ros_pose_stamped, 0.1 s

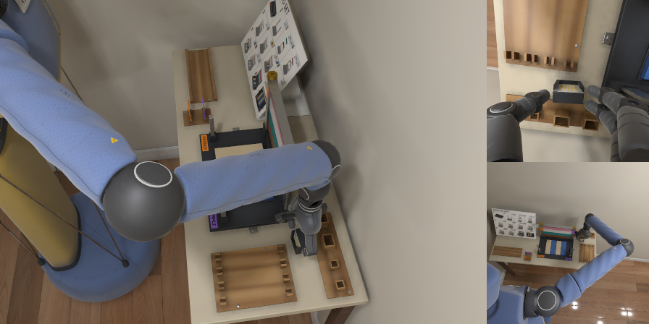R 741 -570 936, 0 0 -100, 1 100 0, 65, tips 0 -44 177, 15 43 178, -15 43 178. Base. Camera 455 -1075 2066, 13 57 -81, 97 -22 0
pose: {position: {x: 0.7407, y: -0.5700, z: 0.9357}, orientation: {x: 0.005, y: 1.000, z: -0.002, w: 0.000}}
gripper: {position: 0.0649}
thumb: {thumb_x: 0.0000, thumb_y: -0.0443, thumb_z: 0.1765}
index: {index_x: 0.0152, index_y: 0.0428, index_z: 0.1781}
middle: {middle_x: -0.0152, middle_y: 0.0434, middle_z: 0.1784}
base: {forward: 0.0000, left: 0.0000, turn_left: 0.000}

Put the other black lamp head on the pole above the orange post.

pose: {position: {x: 0.7411, y: -0.5699, z: 0.9318}, orientation: {x: 0.005, y: 1.000, z: -0.002, w: 0.001}}
gripper: {position: 0.0562}
thumb: {thumb_x: 0.0000, thumb_y: -0.0393, thumb_z: 0.1765}
index: {index_x: 0.0152, index_y: 0.0378, index_z: 0.1781}
middle: {middle_x: -0.0152, middle_y: 0.0384, middle_z: 0.1784}
